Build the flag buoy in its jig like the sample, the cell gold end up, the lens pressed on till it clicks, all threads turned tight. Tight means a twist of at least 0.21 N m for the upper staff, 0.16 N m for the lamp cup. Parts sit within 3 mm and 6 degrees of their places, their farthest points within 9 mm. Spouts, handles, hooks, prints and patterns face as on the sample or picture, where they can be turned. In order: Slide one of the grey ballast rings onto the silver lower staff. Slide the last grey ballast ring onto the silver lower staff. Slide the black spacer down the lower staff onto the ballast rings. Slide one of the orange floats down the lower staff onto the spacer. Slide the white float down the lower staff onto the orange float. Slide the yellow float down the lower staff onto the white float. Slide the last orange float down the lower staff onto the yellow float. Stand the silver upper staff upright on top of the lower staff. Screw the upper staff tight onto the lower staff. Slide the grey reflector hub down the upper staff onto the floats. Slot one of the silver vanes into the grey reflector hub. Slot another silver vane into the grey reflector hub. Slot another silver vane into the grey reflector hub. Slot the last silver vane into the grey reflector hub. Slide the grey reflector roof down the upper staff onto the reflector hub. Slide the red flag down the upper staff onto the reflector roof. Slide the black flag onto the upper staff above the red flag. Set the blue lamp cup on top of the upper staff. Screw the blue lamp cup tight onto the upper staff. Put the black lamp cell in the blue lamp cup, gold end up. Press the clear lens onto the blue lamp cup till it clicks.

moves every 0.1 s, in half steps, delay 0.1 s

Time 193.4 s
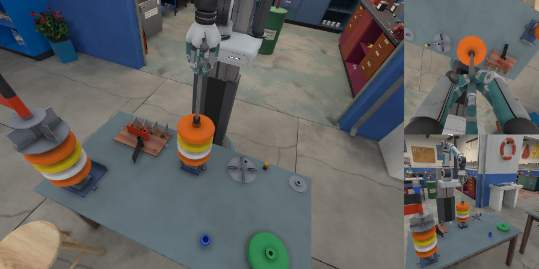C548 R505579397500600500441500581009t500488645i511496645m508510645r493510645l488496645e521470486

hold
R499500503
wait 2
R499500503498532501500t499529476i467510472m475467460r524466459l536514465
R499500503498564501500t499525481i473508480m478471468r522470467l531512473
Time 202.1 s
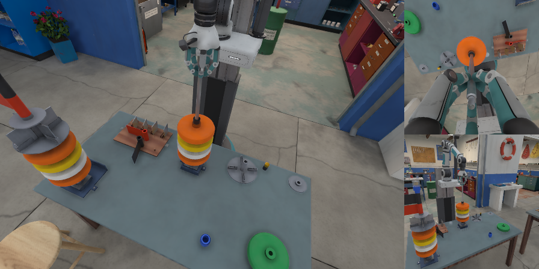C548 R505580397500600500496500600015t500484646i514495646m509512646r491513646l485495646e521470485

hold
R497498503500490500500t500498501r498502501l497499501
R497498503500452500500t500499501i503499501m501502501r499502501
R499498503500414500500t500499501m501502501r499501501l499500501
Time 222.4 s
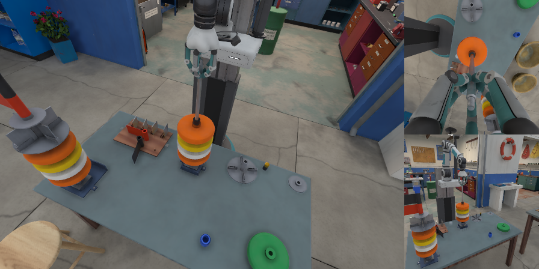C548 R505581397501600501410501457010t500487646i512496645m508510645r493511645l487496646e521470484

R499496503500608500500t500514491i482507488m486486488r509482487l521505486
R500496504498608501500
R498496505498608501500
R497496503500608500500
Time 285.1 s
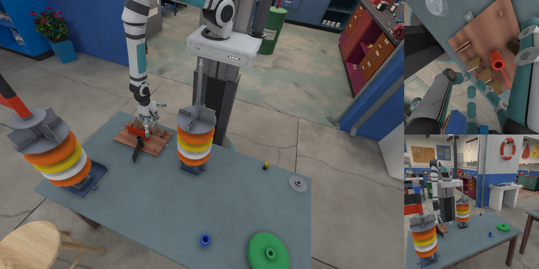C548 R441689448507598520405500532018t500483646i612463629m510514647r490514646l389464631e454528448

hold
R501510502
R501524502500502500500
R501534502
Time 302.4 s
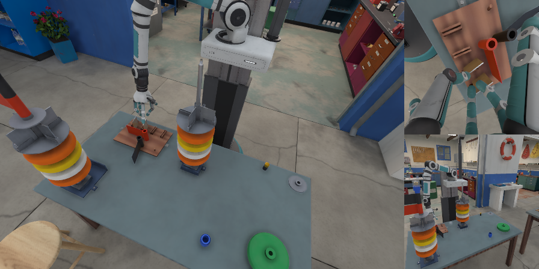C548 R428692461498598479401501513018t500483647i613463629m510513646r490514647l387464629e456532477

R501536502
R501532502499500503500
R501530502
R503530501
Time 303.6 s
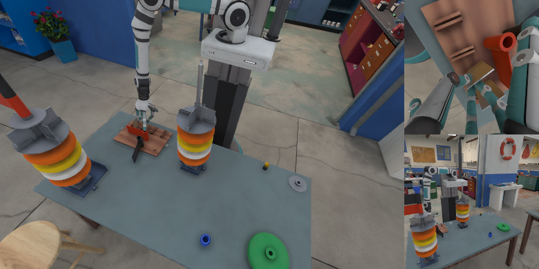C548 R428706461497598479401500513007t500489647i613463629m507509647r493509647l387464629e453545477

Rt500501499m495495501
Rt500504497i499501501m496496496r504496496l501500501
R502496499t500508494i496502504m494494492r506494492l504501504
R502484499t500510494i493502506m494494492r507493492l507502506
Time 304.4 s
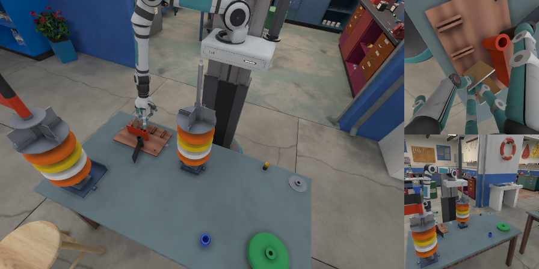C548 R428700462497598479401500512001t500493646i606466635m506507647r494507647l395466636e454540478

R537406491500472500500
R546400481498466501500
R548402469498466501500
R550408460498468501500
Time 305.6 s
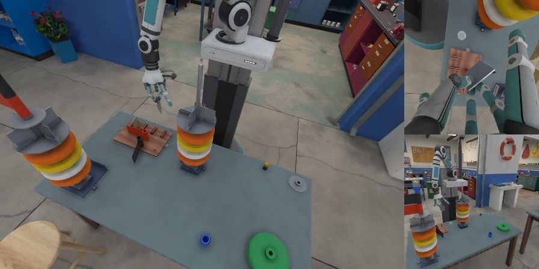C548 R456644439509597478414497450002t500493646i600468640m506507647r494507647l400468640e488489467

R552414453497466499500
R553416450497468497500
R556420447497468497500
R557428440497466499500
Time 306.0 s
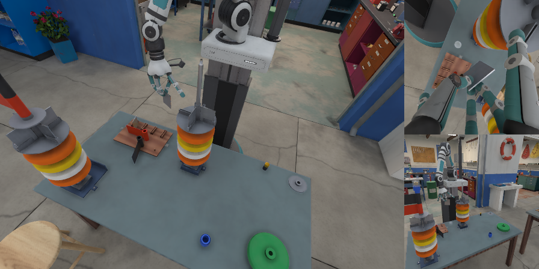C548 R467626429515597480428496430002t500493646i600468640m506507647r494507647l400468640e505479468

R559438434499466498500
R560452430498468496500
R555464430497472497500
R545478440497478499500
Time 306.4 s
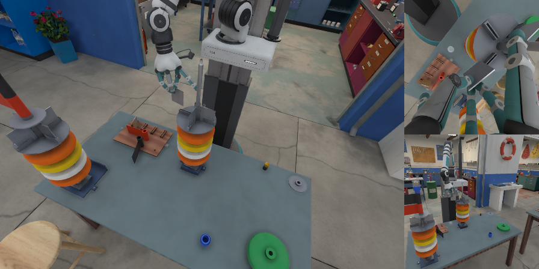C548 R482612413520597484450496414002t500493646i600468640m506507647r494507647l400468640e519474467

R532488457497484499500
R519494473497490499500
R510496487499494498500
R505496496r507493495
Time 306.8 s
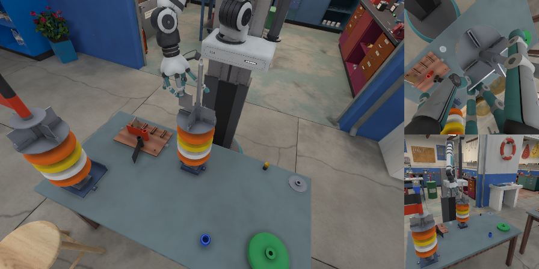C548 R488610404522596485459496409002t500493646i600468640m506507647r494507647l400468640e520474465

R502498499
hold
hold
hold
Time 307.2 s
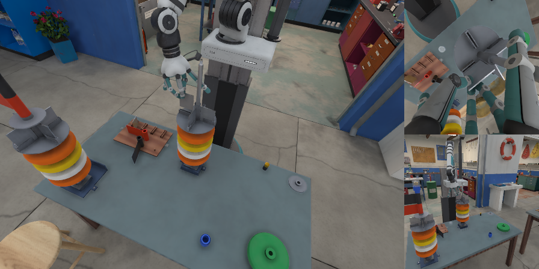C548 R488609404523596486460496408002t500493646i600468640m506507647r494507647l400468640e520475465

hold
hold
hold
R499498503
R497498503
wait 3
R502504504
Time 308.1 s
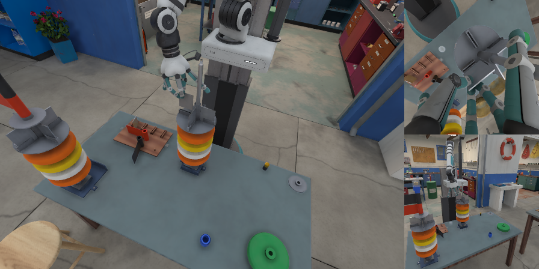C548 R488609404523596486460496409002t500493646i600468640m506507647r494507647l400468640e520475465

R503510503498500501500
R503514503
R503514501
R503514503
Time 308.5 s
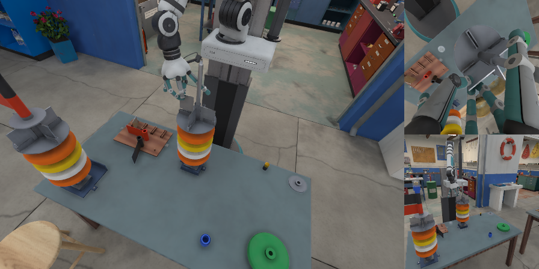C548 R489612404522596485460495409002t500493646i600468640m506507647r494507647l400468640e519475463

R503512503499502503500
R501512502r508493494
R501512502500500500500
R499514503
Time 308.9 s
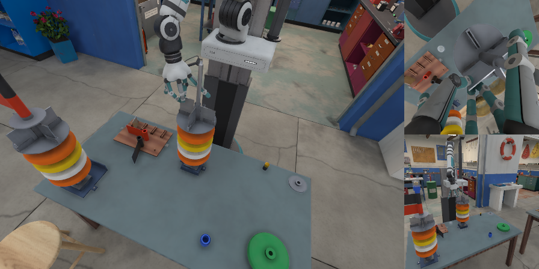C548 R489615404521596485459494409002t500493646i600468640m506507647r494507647l400468640e518476462

R499512503r506493495
R501512502
R501510502
R501506502
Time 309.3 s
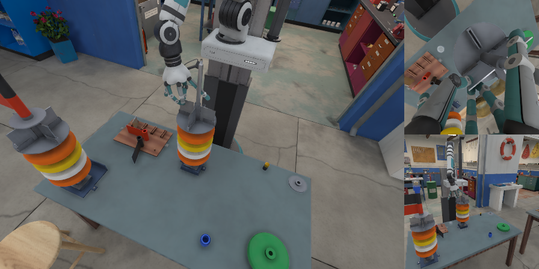C548 R489618404522596485459495409002t500493646i600468640m506507647r494507647l400468640e516477460

R499502503
hold
Rr507493494
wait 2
Rt500503498m497497497r504496497
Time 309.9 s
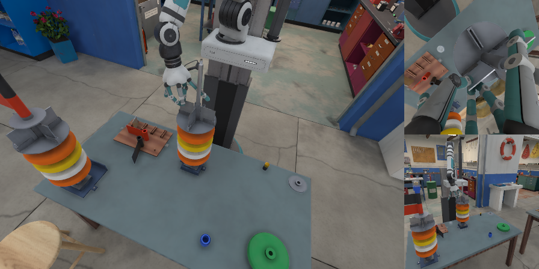C548 R489619404522596485459495409002t500493646i600468640m506508647r494508647l400468640e516477460

Rt500499500m500500501r500500501
Rm500501500r500501500
hold
Rt500499500m500500499r500500499
R501498502m501501499r499501499
R501488502t500495500i501500499m503504500r497504500l499500499
R502474504t500493500i507498495m503505500r497505500l493498495
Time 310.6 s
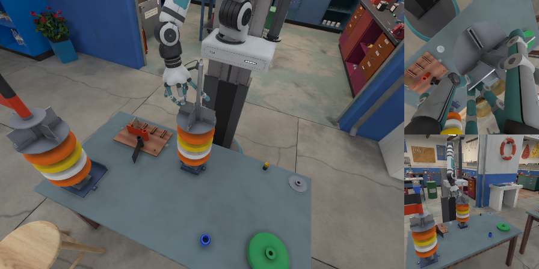C548 R489618404522596485459495409007t500490646i600468640m508509647r492509647l401468640e516477460

R500460504i510497492m502504500r498504500l492497494
R500456504l492497493
R498466501t500499501i507498494
R501480502l494498494
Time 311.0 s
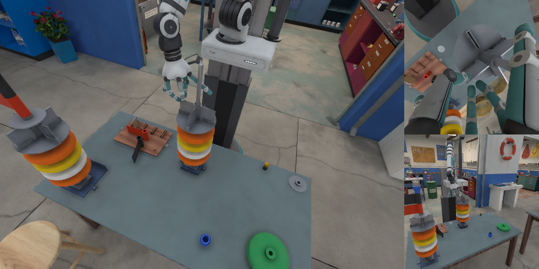C548 R489612404522596485459495409017t500484646i608465634m510513647r490513647l393465635e520475464

R501490502i503499497
R501494502
hold
Ri503499497
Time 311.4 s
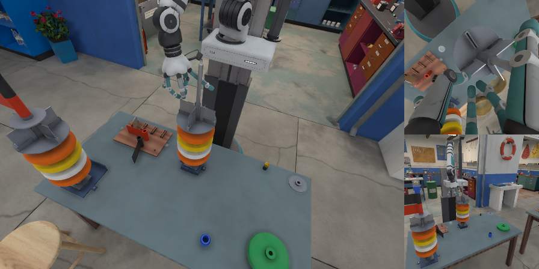C548 R489609404522596485459495409018t500483647i611464631m510514647r490514647l392465634e521474466

hold
hold
R497498503
R489498511500504500500i502499498
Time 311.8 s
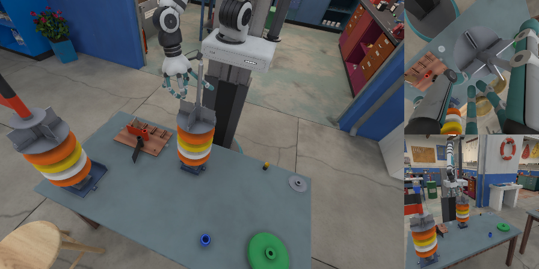C548 R489609404522596485459495409018t500483647i612464630m510514647r490514647l392465633e521474466

R476502521500508500500
R454510541500516500500i501499499
R438520558500522500500
R431536570503528501500
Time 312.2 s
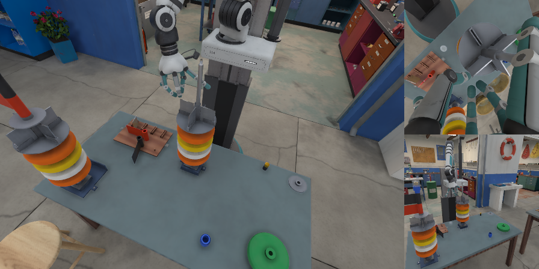C548 R482610409520596483452495413018t500483647i613463629m510514647r490514647l392465633e518474467

R432548571503530501500
R435560568503532501500
R438566565503532501500
R441572561503532501500
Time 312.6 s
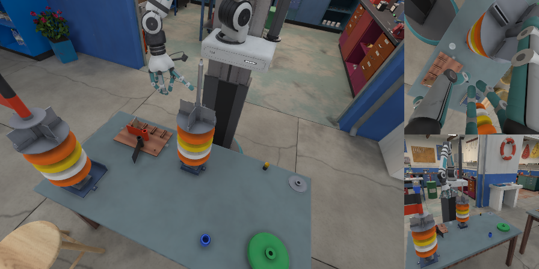C548 R469620422517597480436496423018t500483647i613463629m510514647r490514647l392465633e509477467

R441574557503532501500
R440576553503532501500
R437576552503532501500
R438576549503532501500
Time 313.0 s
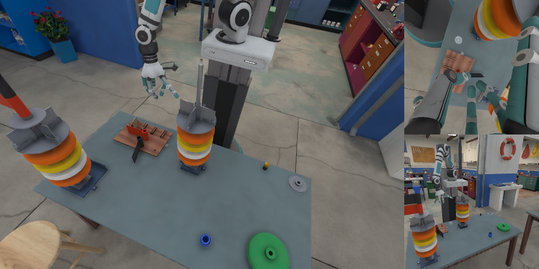C548 R454638435512597478418497443018t500483647i613463629m510514647r490514647l392465633e489488468

R437576548503532501500
R437576548503532501500
R437576548503532501500
R437576548503534501500
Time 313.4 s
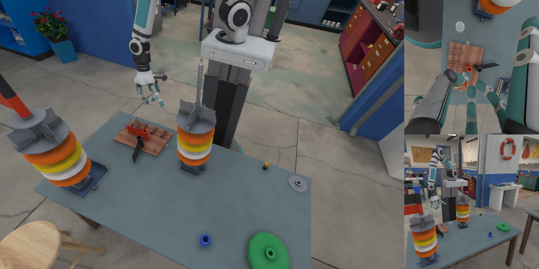C548 R442652444508597478408498461018t500483647i613463629m510514647r490514647l392465633e477498470

R437574546503534501500
R437574548503532501500
R439576547503532501500
R439574547501532502500
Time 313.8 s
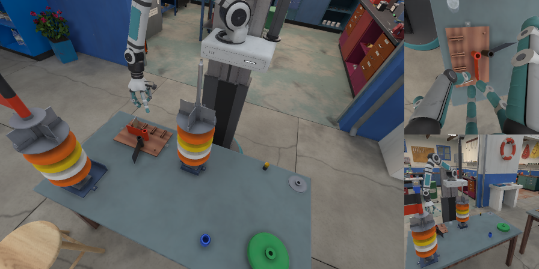C548 R428669454503597478401499484018t500483647i613463629m510514647r490514647l392465633e465513475

R442570543501530502500
R451560538502526499500
R462546529502520499500
R475530519501514502500
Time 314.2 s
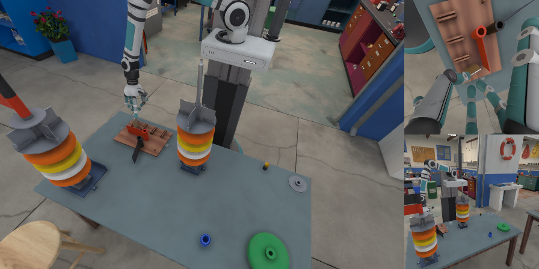C548 R416684463499598479400500506018t500483647i613463629m510514647r490514647l392465633e457529480

R486518512501510502500
R494508507
R496502502
hold
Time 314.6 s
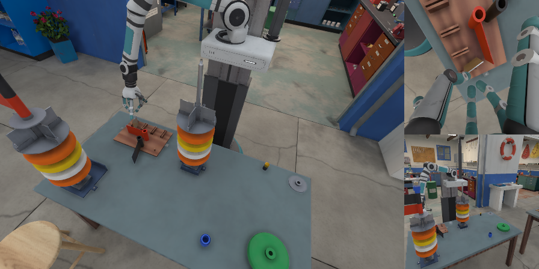C548 R412689466497598479401500514018t500483647i613463629m510514647r490514647l392465633e455535482

hold
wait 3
R504498498
hold
hold
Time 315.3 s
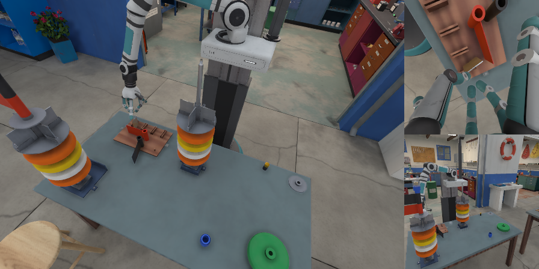C548 R411690466497598479401500514018t500483647i613463629m510514647r490514647l392465633e455535482

R503496501
hold
R503500501
R502510499500502500500
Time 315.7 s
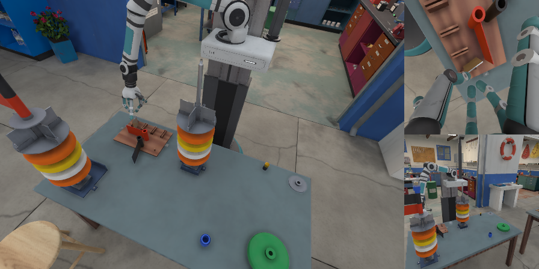C548 R412689466497598479401500514018t500483647i613463629m510514647r490514647l392465633e455535482

R502522499500504500500
R502532499
R503536501500502500500
R503534501
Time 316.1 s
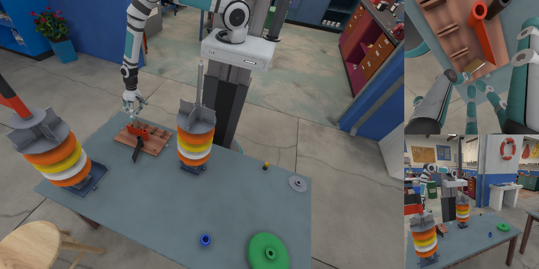C548 R412696466497598479401500516018t500483647i613463629m510514647r490514647l392465633e453541482

R503532501
R500532500
R502530499
R500522500
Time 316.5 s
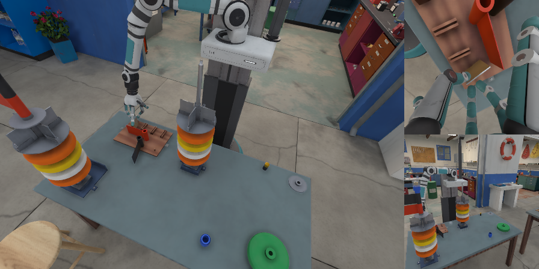C548 R411702466497598479401500516018t500483647i613463629m510514647r490514647l392465633e453546482

R503514501t500502500m498498500r502498500
R501506502t500506500m496495500r504495500
R503504501
Rt500506499m496495499r504495499
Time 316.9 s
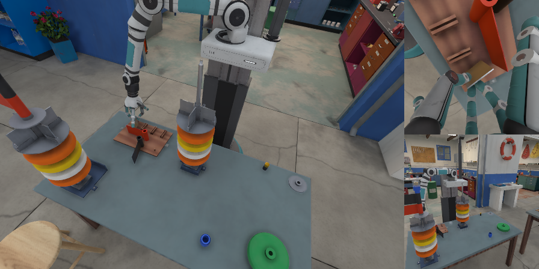C548 R411706466497598479401500516009t500488647i613463629m508510647r492510647l392465633e452550482

Rt500506499m496495499r504495499
Rt500505500m496494501r504494501
Rt500500499m496495502r504495502
Rt500503497i499501501m497496496r503496496l496499496
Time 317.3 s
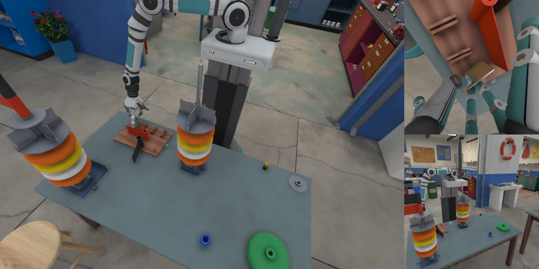C548 R411706466497598479401500516004t500491647i613463629m507508651r493508651l392465633e452550482

Rt500507495i496501503m495494492r505494492l499500499
R502496499t500510495i494502506m494494491r506494491l502501502
R502484499t500508495i494502505l504501503
R503468501t500506496i494502505l504501503
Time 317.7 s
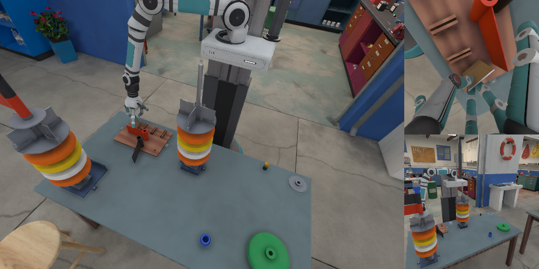C548 R411705466497598479401500516002t500493645i607465634m506508647r494508647l395466636e452549481

R506450500i494502505l504501503
R510434498500502500500t500506497i494502504l505502504
R524418490500504500500i494502504
R538404482498504501500i494502504l502501501
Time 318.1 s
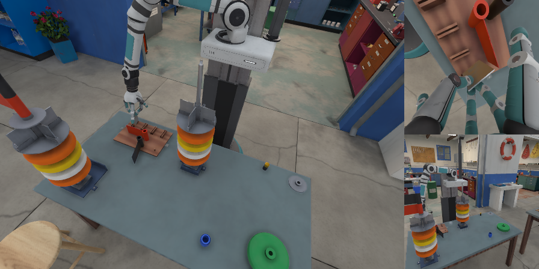C548 R413694465496598480401500517002t500493645i601467639m506507647r494507647l399467640e454541481

R543400469498504501500i493502504
R539402458498504501500
R536404451498506501500
R536406446t500507496i497501502r505493495
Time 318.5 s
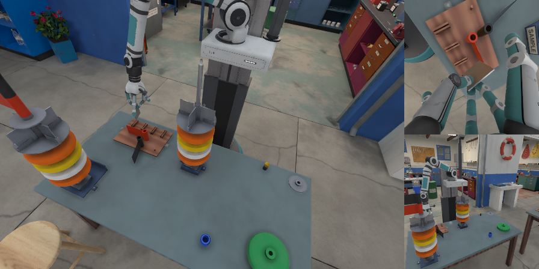C548 R421673458494598479402499520002t500493646i594469643m506507647r494507647l405469643e461520477

R535406444500504500500
R535406444500506500500
R535406444498506501500
R535408444498504501500
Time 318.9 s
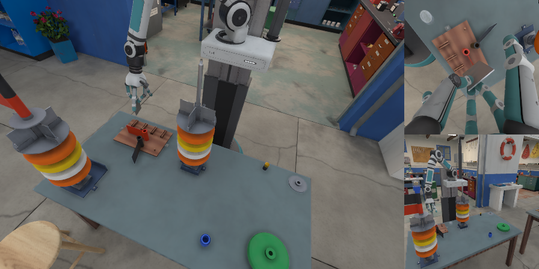C548 R428653446493598479403498524002t500493645i591470645m506507647r494507647l405469643e473502471

R534410447498504501500i501500499
R531414450497504499500
R526428459497504499500
R521444467i498501501m495493496r505494496
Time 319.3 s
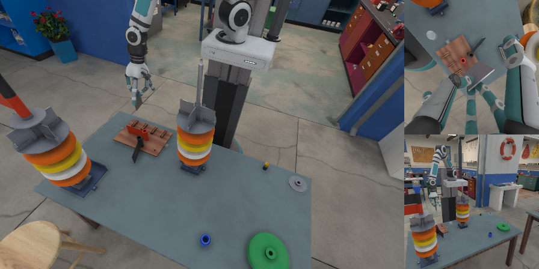C548 R435635435492597478404498527002t500493645i592470644m506507647r494507647l405469643e488489468

R515464479500502500500
R506478489
R502490495
R501494497
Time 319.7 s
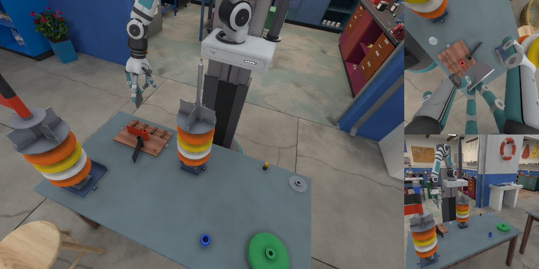C548 R437628430491597478404498529002t500493645i590471645m506508647r494508647l405469643e496484468

hold
hold
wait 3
R502500504t500508495i499500500
hold
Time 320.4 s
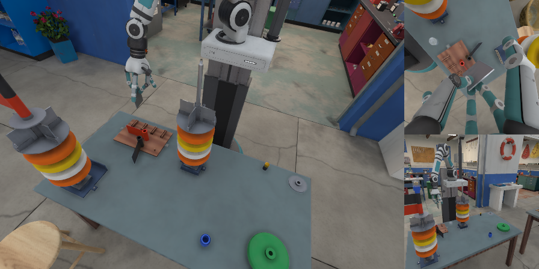C548 R437628430491597478404498529002t500493645i589471645m506508647r494508647l405469643e496484468

hold
R501498502
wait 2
B496504500
B489512500
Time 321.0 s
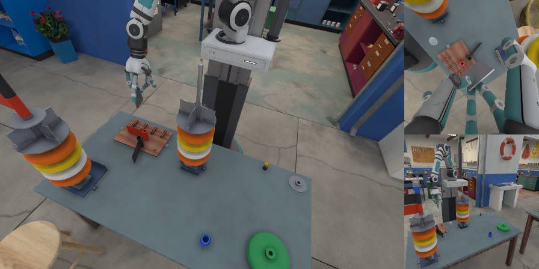C548 R437628431491597478404498529002t500493645i589471645m506508647r494508647l405469643e496484468

B480521500
B473529500
B468535500
B465539499
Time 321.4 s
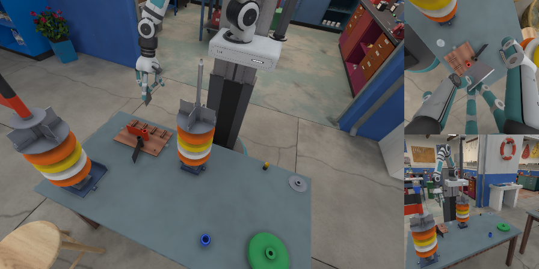C548 R452628437491597478404498529002t500493645i589471645m506508647r494508647l405469643e511483474

B463540499
B463539500
B465536500
B470532500
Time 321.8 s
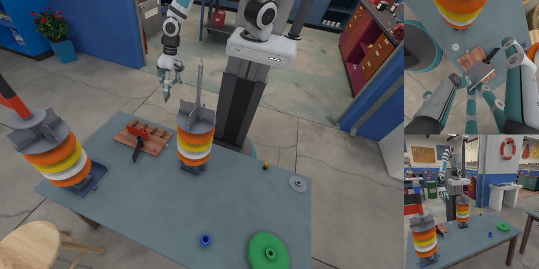C548 R471628444491597478404498529002t500493645i589471645m506508647r494508647l405469643e527484480

B476527500
Rm494493494r505495496 B483519500
B490510500
hold
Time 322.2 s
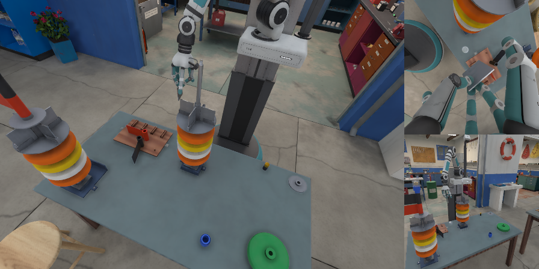C548 R485628449491597478404498529002t500493645i589471645m506508647r494508647l405469643e542484486

hold
hold
hold
hold
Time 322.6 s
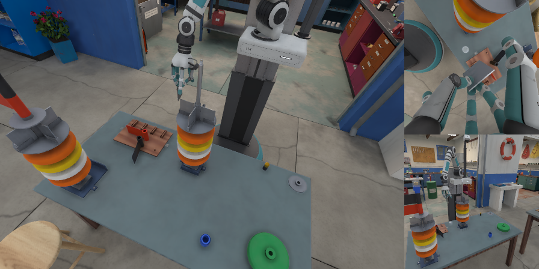C548 R484628449491597478404498529002t500494645i589471645m506508647r494508647l405469643e543484486

hold
hold
hold
R511492495
R522484486500502500500
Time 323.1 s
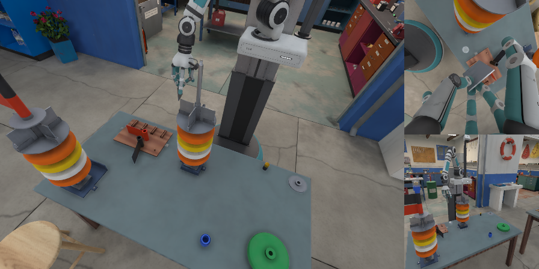C548 R484628449491597478404498529002t500494645i589471645m506508647r494508647l405469643e543483486

R541472474498504501500
R560460462498506501500
R571452451499506503500
R574450443499506503500
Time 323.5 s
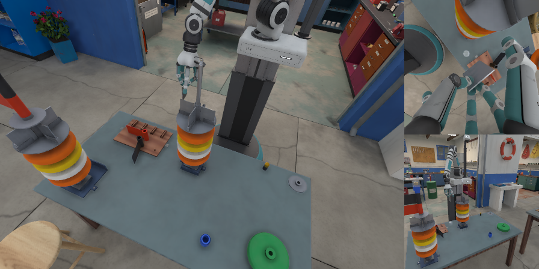C548 R492623444490597478405498531002t500494645i589471645m506508647r494508647l405469643e551480486

R572452440498508501500
R568456435498508501500
R554466428498508501500
R536474425498506501500t500508495m494493496r505495497
